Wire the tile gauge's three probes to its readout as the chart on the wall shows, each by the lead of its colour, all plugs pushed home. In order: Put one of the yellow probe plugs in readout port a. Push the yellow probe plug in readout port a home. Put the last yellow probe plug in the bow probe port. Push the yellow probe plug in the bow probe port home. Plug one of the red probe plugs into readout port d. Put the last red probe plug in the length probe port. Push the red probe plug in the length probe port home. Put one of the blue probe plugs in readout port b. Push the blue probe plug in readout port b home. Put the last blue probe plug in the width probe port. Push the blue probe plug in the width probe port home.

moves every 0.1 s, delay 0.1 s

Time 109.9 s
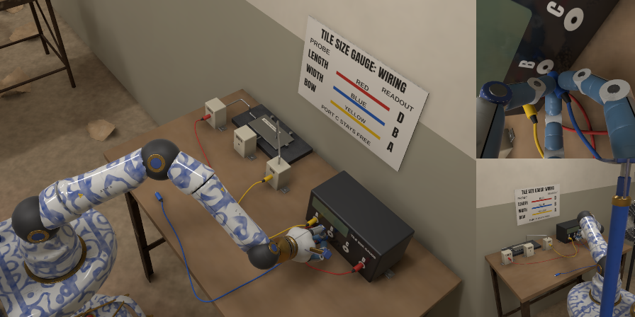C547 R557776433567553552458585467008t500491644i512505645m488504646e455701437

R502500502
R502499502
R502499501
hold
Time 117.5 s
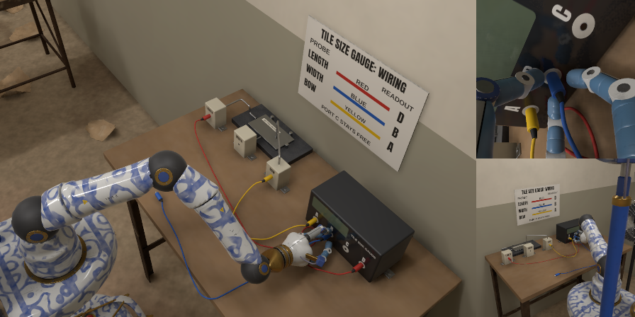C547 R560778436578529556477596484027t500478646i518511646m482511647e458707434

R494499496
R489497492500500501500
R484494489498500503500
R483490488496500506500
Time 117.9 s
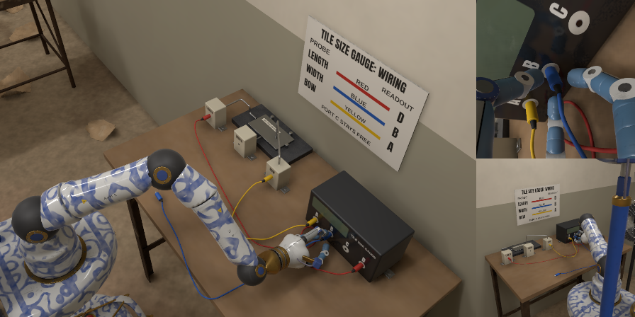C547 R557777433578530555476595483028t500478646i519511646m482511647e457706434

R484485490493499510500
R488480492492499512500
R490477492491499513500
R491478493491500513500
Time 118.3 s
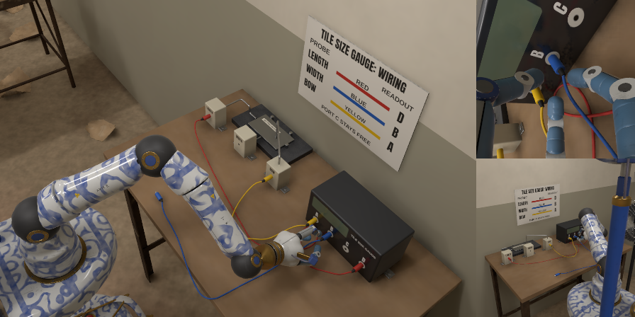C547 R550771429572545552463589474028t500478646i519511646m481511647e453696436

R494486495494500508500
hold
hold
hold
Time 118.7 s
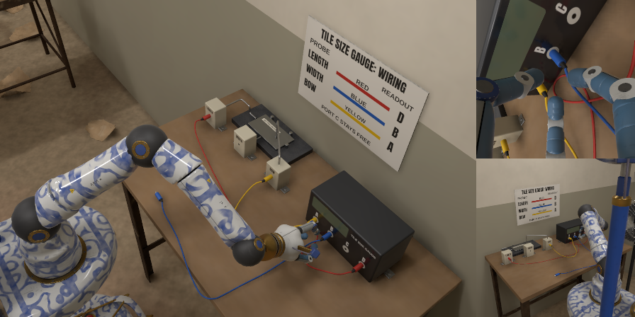C547 R548766427568555549455583468028t500478646i519511646m481511647e449690437

R488500505
R477501509500497500500
R468501513500491500500e492491506
R465502514500484501500
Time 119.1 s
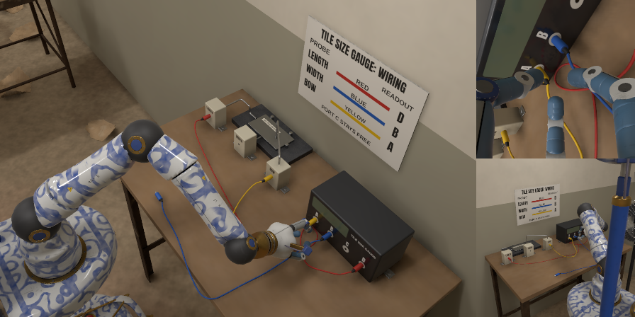C547 R542767430566555551456583467028t500478646i519511646m481511647e447687439

R463502515500481501500
R462502515500480500500
R462503515500479500500
R462503515500479500500
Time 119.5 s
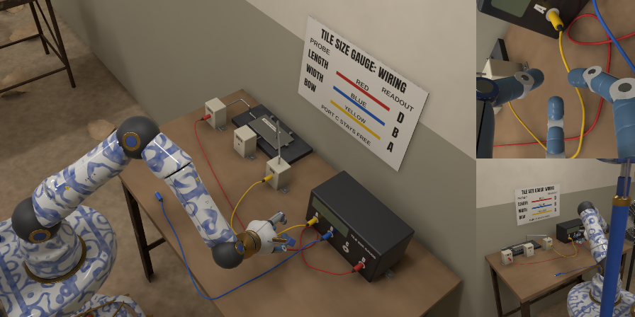C547 R526768436551556565466583456028t500478646i519511646m481511647e444685439

R463502515501479501500
R462502515501479501500
R463502515500479501500
R463502516500479500500
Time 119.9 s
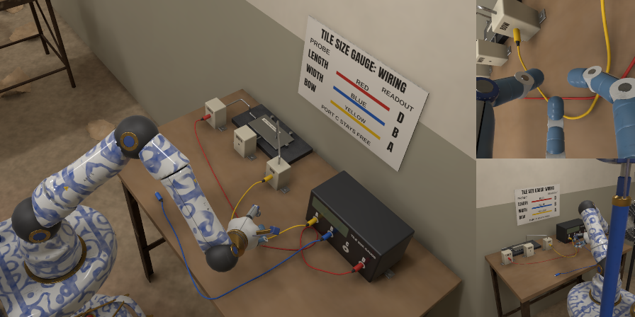C547 R510769443531556577480583448028t500478646i519511646m481511647e444683438

R463502516500480500500
R462502516500480501500e498501507
R462502516500479501500
R463503516501479501500
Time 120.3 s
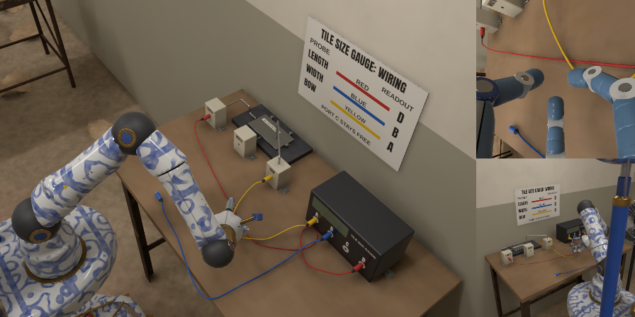C547 R493770449508556582495583444028t500478646i519511646m481511647e442682439

R463503516501479501500
R463504516500480500500
R463505516500480500500
R463506516500479501500e496502514
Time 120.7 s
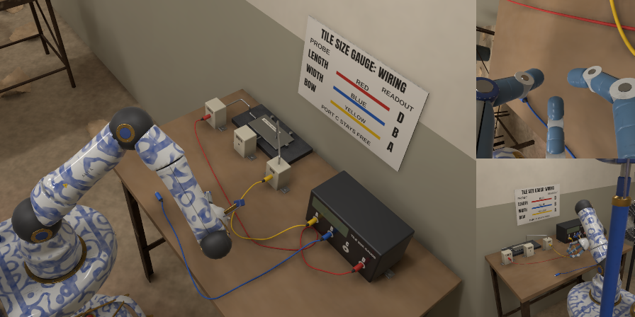C547 R477771456485556581511583445028t500478646i519511646m481511647e440681443

R463507516500479501500e496503516
R462508517500480500500e494501516
R461509516500483500500e492499515
R461510516500486501500
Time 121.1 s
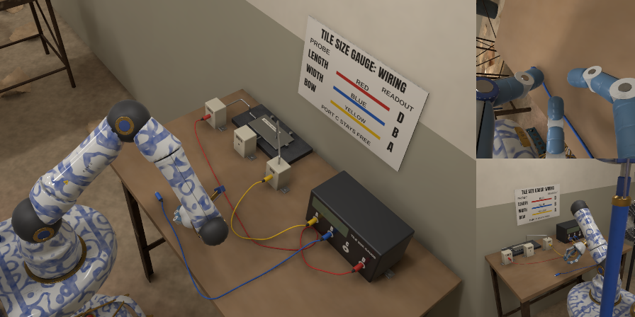C547 R461775463463556574526583450028t500478646i519511646m481511647e438682448

R465509515500492501500
R470507512
R482504507
hold
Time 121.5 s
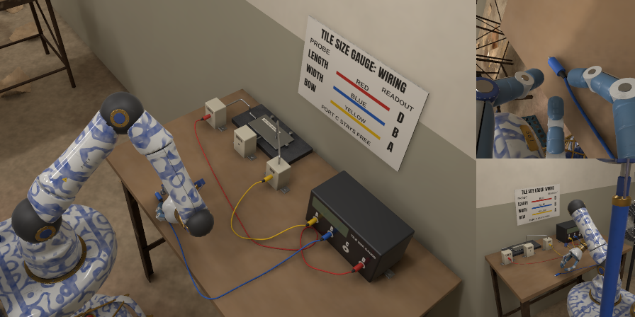C547 R447778468456556570530583453028t500478646i519511646m481511647e434680453

hold
hold
R493505510
R487510519
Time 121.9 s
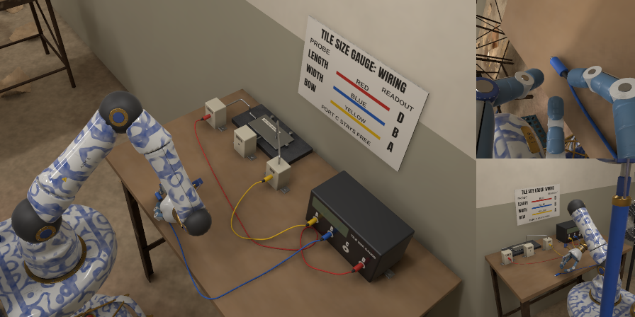C547 R446779469456556570530583453028t500478646i519511646m481511647e433679453

R487513520e497500503
R491513514500500499500e502499494
R495509506e503498493
R498503502
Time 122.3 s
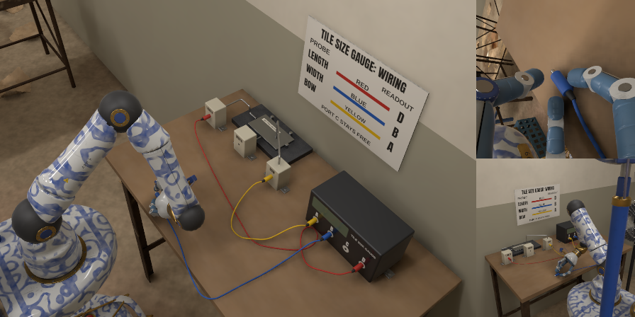C547 R441784476455556570530583453028t500478646i519511646m481511647e433680454

hold
Rm499501500
Rt500502500i498500500m502499500
R500501500t500504500i496499500m504498500
Rt500504500
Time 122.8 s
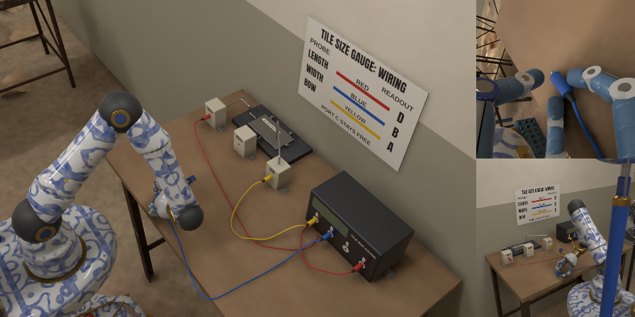C547 R441784476456556570530583453026t500479646i518510646m482510647e433679453

R500502500t500504500i497498500m504498500e502500497
Rt500504500i497498500m504498500e502499495
R500502500t500504500i497499501m504498500
R500502500t500504500i496499501m505498500
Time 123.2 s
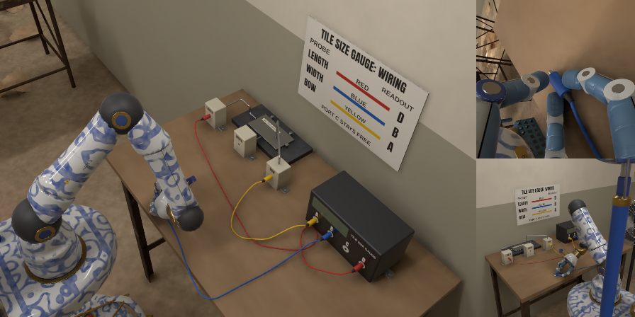C547 R441785476456556570530583453015t500485646i515507646m487507647e434679452

R500502500t500504500i501502500m500501500e502500497
Rt500501500i497501499m504500499e502500496
Rt500503498i493499497m508498496
R500501500t500505497i489497496m511496495
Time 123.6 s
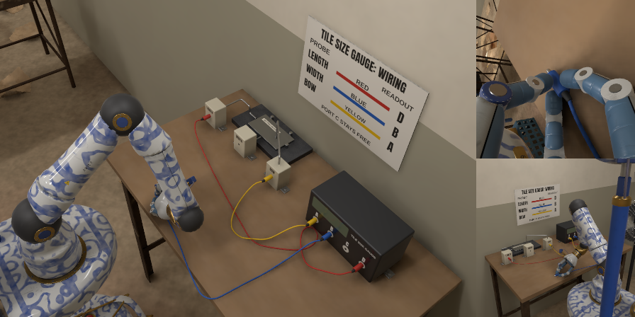C547 R441786476456556570530583453011t500488646i514505646m488505647e434679451

Ri490497495
Rm510497495
R500499500
R500497500
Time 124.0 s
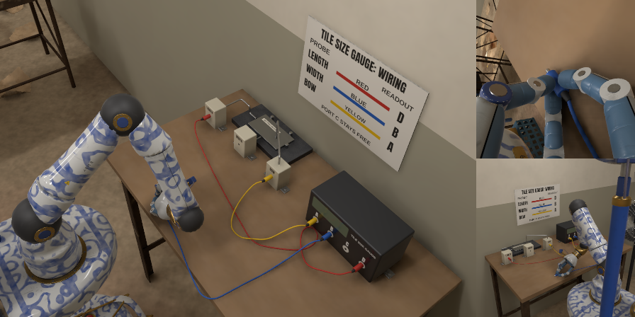C547 R441786476456556570530583453008t500491645i513504645m489503646e434679451

R500494500t500502499i490498496m510498495
R500492500
R499488500
R499485500
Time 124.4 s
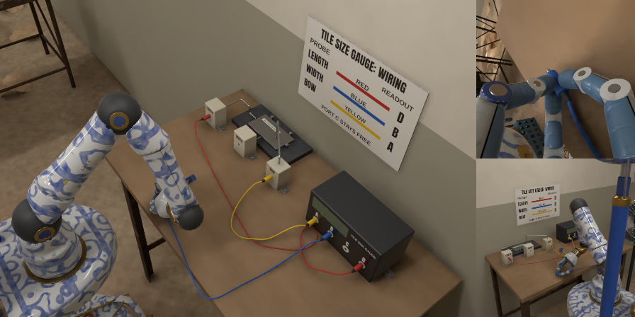C547 R441783476456556570530583453008t500491644i514504646m489503646e433678451

R500482500
R500483500
R500489500
hold
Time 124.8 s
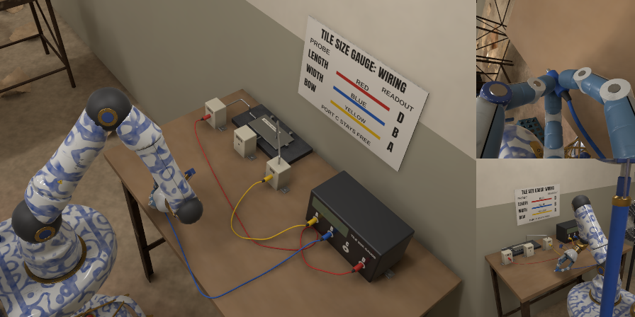C547 R441776476456556570530583453008t500491644i514504646m489503646e428673448

hold
hold
R505493504500503500500m510499496
R510486507500508500500
R513485509500513500500
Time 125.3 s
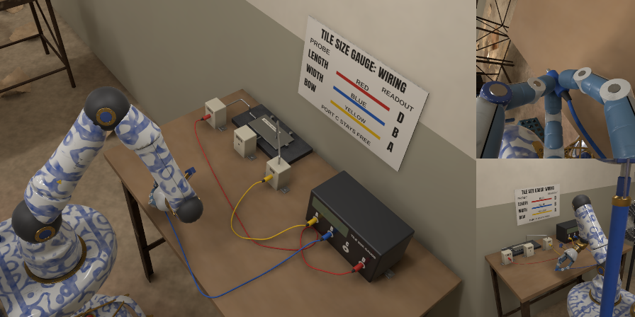C547 R442775477457556571529583452008t500491644i514504646m489503646e427671448

R514488510500517500500m510498495
R515491511500519500500
R515492512501519500500
R515494513501519500500m510499495
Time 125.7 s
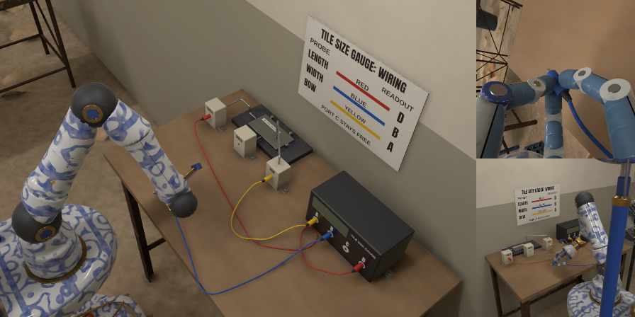C547 R448770481474556578518583447007t500491644i514504646m489504646e422667445

R515497514500519500500i489498495
R516498514500520500500e487494503
R515498514500520500500t500501499
R516499515500519499500
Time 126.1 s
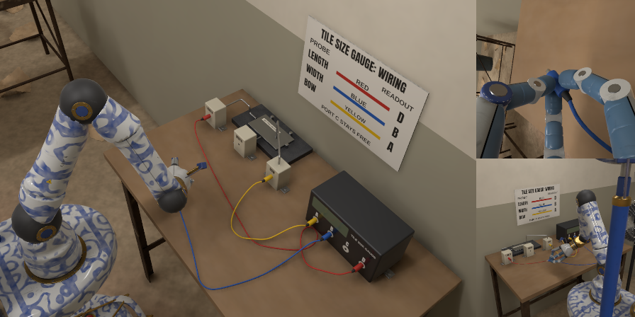C547 R456768487496556583502583444007t500491644i514505646m489504646e417664445

R516499515500519499500
R516500516500520499500
R515500517500519499500
R515501517500519500500
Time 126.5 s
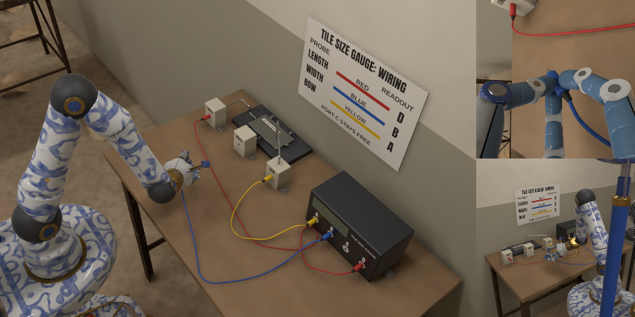C547 R463768494519555581488583446007t500491644i513505646m489504646e412662446

R516501517500519500500
R516501518500520499500
R516501519500520499500
R516503519500520499500
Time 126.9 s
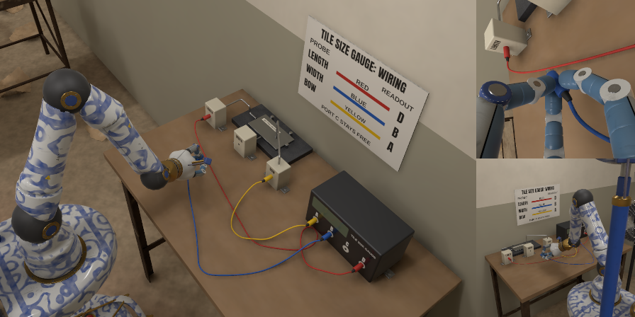C547 R471768501540555573473584452007t500491644i513505646m489504646e408662450

R517504519500519499500
R517505520500519499500e484511531
R517506520500519500500e480516537
R521509522500515500500e483522540
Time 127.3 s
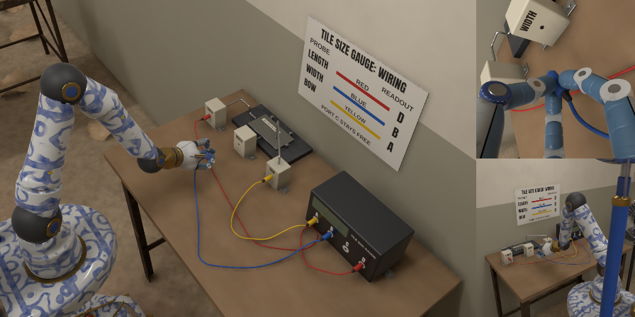C547 R479770508559554560462584462007t500491644i513505646m489504646e403665460

R525511523500510499500i489497495e492525537
R525513520500506499500e502524529
R520513515m511499496e508519519
R512508508e507512510
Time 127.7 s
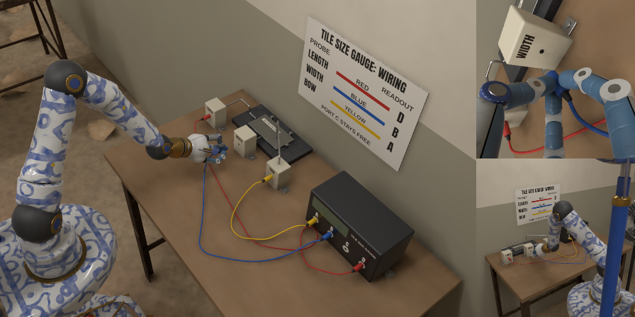C547 R488774517567554550456584468007t500491644i513505646m489504646e400674474

Re502505504
Rm511499495
hold
R501500501
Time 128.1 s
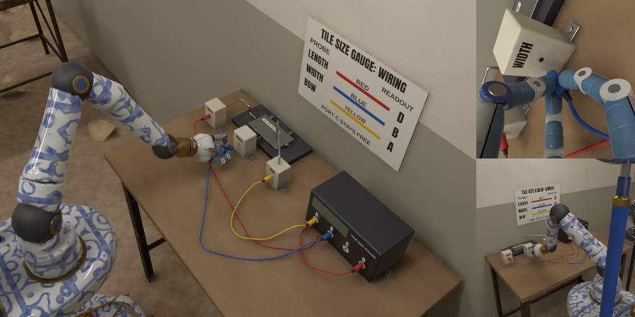C547 R491776519568554550456584469007t500491644i514505646m489504646e401676476

R503500502
R505499503
R507499504499501500500t500500501
R507499505
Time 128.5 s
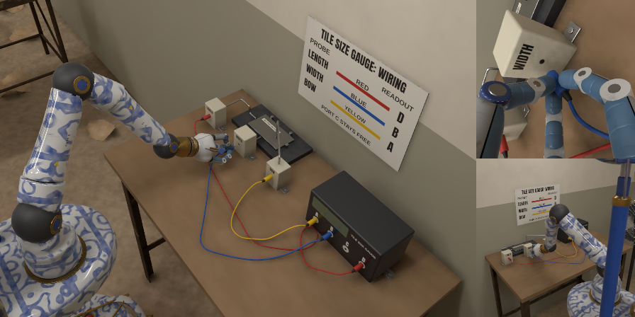C547 R492776520568554550456584469007t500491644i514504646m489504646e402677477

R505499504
R504499503t500500499
R503500502i488498494
R502500502
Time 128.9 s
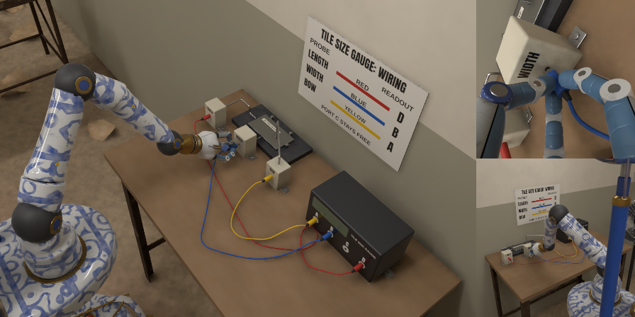C547 R495776521568555548456584468008t500491645i514504646m489504646e403678477

Ri489498495
hold
Rt500502499i490498496m509497495
hold
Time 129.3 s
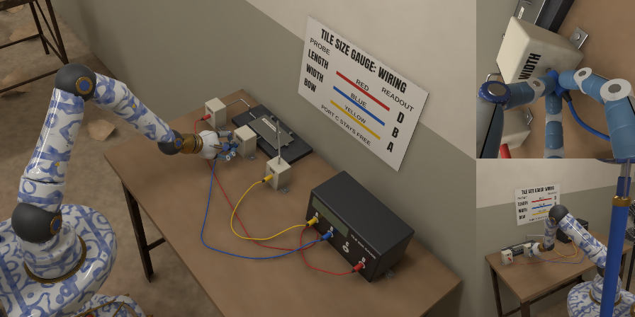C547 R495776522568555548456584468008t500491644i513505645m489504646e403678477

R502500501t500503499i489497495m511496494
Rt500504498i487495493m513496493
R503500501i486495493
R503499502m514496493
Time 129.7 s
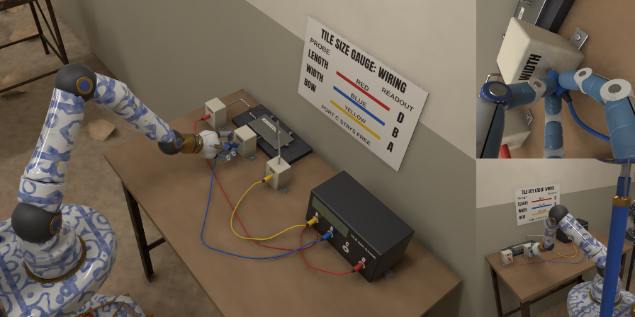C547 R495776522568555548456584468006t500492643i513505645m489503645e403678477

R504499503
R504499503
R505500503
Ri486494493
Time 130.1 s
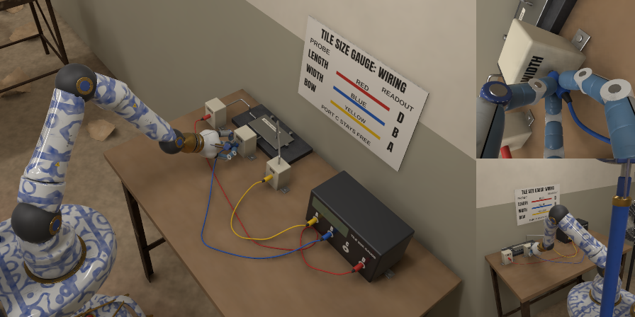C547 R496775522568555548455584468006t500493643i513505645m489503645e403678477

R503500502t500502499
Rm513496493
R502500501
hold
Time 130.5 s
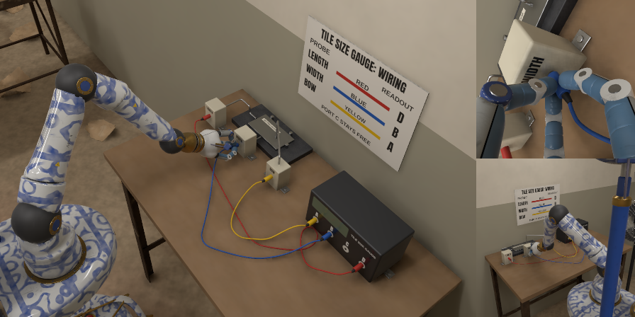C547 R496775523568555548455584468006t500493643i513505645m489504645e403678477

Rm514496493
hold
Rm514497493
Ri489496495m511498496
Rt500501500i496499499m504499499
Rt500499500i501500500m499500500
R501501501t500498500i501500500
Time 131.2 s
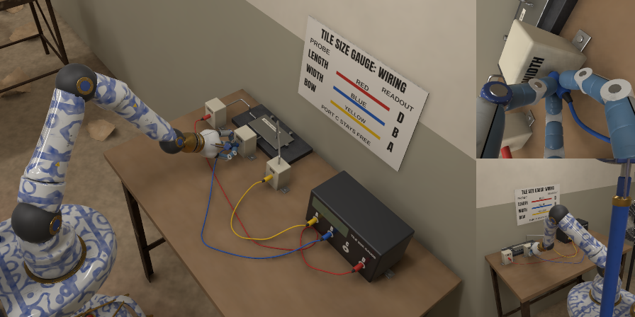C547 R496775522568555548456584468007t500493643i514505646m489504646e403678477

Rt500497500i501501499m499501499
R500500500t500497500i502501499m498501499
Rt500497500i503502500m497502500
hold
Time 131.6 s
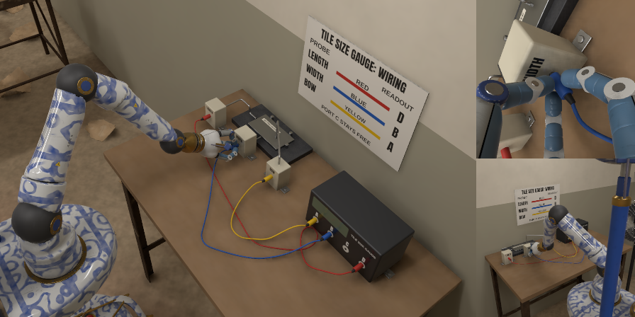C547 R496775523568555548456584468012t500490643i516506645m487505645e403679477

Rt500495502i501502501m497503501
R499500499t500494503m498503501
R497501498501500499500t500494503i499502501m498503501
R497503497505500494500t500496502
R498506498508500488500e495521521
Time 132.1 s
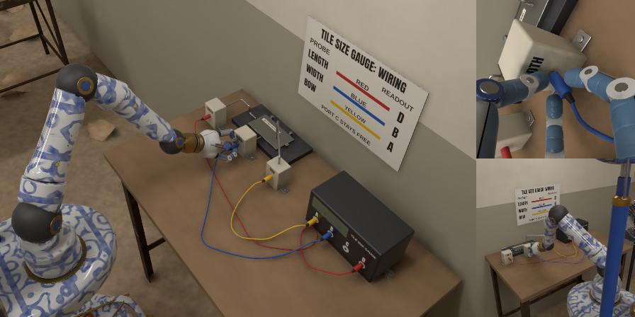C547 R496776522569554549456584469021t500483646i518509646m484508646e403679478

R499507498510500484500t500498500i500501500e497530526
R499507498510500484500t500499500m500501500
R500504498507500489500
hold
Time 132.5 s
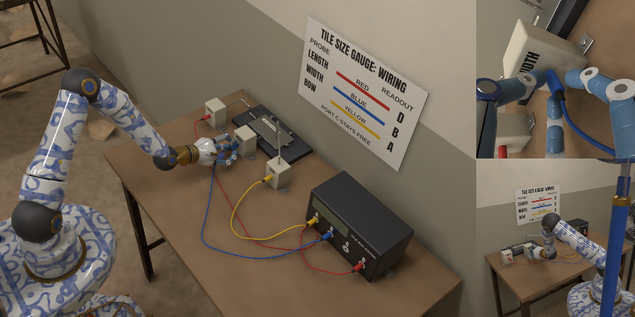C547 R495778522577534555473594480023t500480646i517510647m483509646e402689487

hold
hold
R499499501t500503500i498499500m502499500
R499499502501500501500t500505500i496497500m504498500
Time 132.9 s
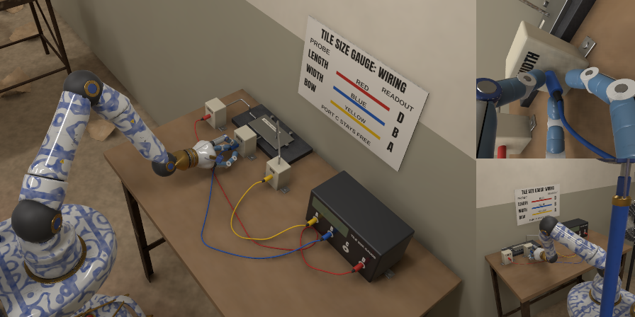C547 R495778522578529556477596482024t500480647i517510647m483510646e402692488

R500499501t500505500m504498500
Rt500505500i496497500m504498500
R500499500t500505500i495498500m504497500
Rt500499500i499500500m504497500
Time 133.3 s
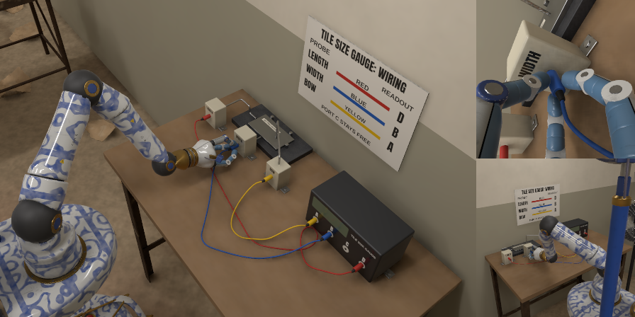C547 R495778522578529556476596483014t500486647i514508647m487508646e402691488

Rt500503498i495497497m504498498
Rt500510494i486491491m512493492
Rt500515492i482489488m516491489
Rt500514493i483490489
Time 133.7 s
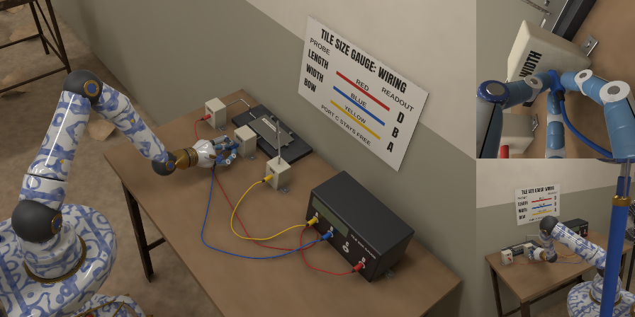C547 R495777522578529556476596483010t500487646i512507646m489506646e402691488

Rt500513494m514493491
R501500500i483490490
R502500501
R504500502
R505500503t500514493i481488488m516491490
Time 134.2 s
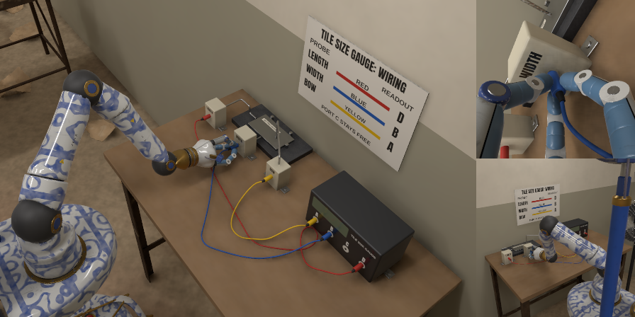C547 R495777522578529556476596483009t500488646i512507646m490506645e402691488

R507500504t500515492i479486486m519489488
R508501505t500517490i477485483m521488485
R508501506t500516491
R508501506
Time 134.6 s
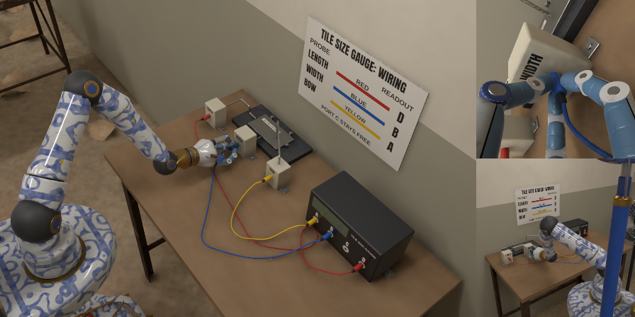C547 R496777523578529556476596483008t500490645i512508646m490507645e402691488

R506500504i478485484
Ri477486484
R503501502
R500501500
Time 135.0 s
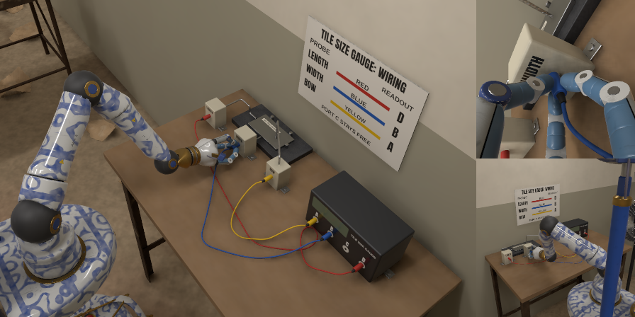C547 R497777523578529556476596483008t500490645i511507646m490506645e402692488

R500501500
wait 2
Rt500509495i488493493m511494493
Rt500501500i499500500m501500500
Rt500499500i501500500m499500500
Rt500499500i501501500m499501500
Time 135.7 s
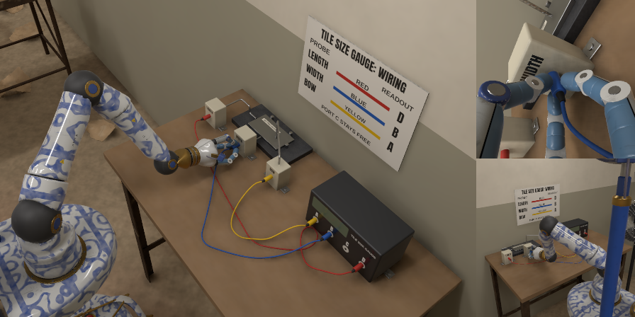C547 R497777523578529556476596483011t500487646i513508647m489507646e402692488

Rt500498499i501501499m499501499
Rt500498500i502501500m498501500
Rt500492500i505503500m494503500
Rt500491501m494503501
Rt500494501
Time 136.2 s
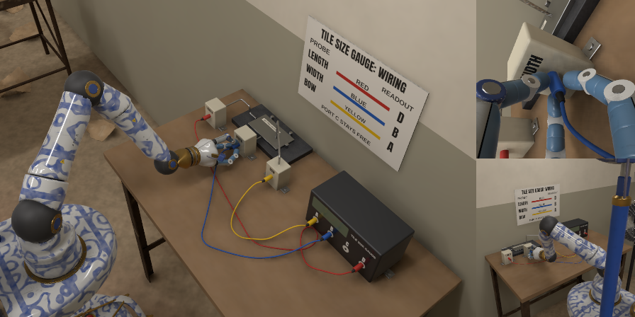C547 R497777523578529556476596483018t500483646i516509646m486508645e402692488

Rm497502501
R496499497
R489498492t500501500
R482491487499500501500
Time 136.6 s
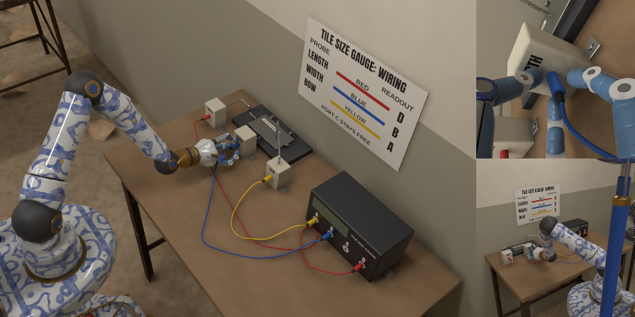C547 R496777523578529556476596483028t500477647i519511646m482511646e402691488

R477480484498500503500
R476467483495500507500
R477458484492500511500e472443452
R479455485490500514500e472443440
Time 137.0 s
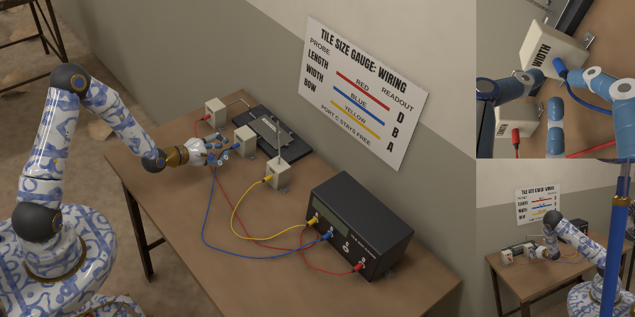C547 R488770517576535555472594480028t500478647i519511646m481511646e395679481

R481456487490500514500e475452437
R486466489492500511500e484467449
R493484494
R499496499498500502500
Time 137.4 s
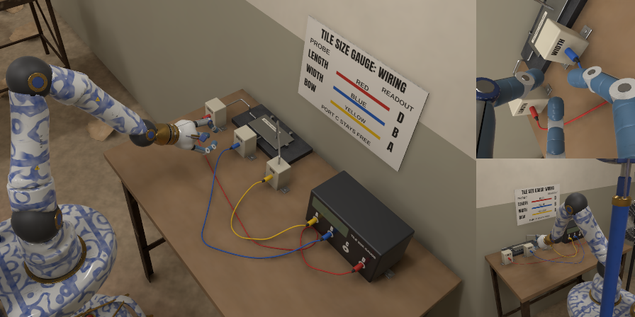C547 R479753511568554549456584469028t500478647i519511646m481511646e386660458

hold
hold
hold
hold
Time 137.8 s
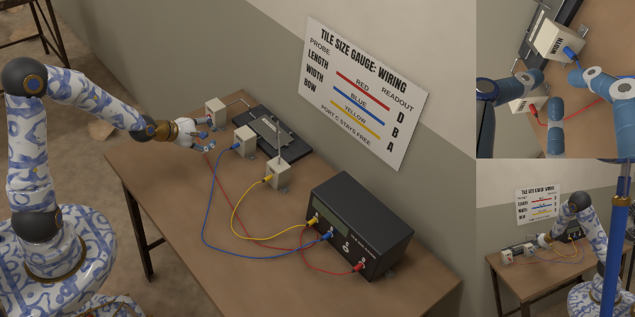C547 R479752510567556548455583467028t500478647i519511646m481511646e385659456

hold
hold
hold
hold
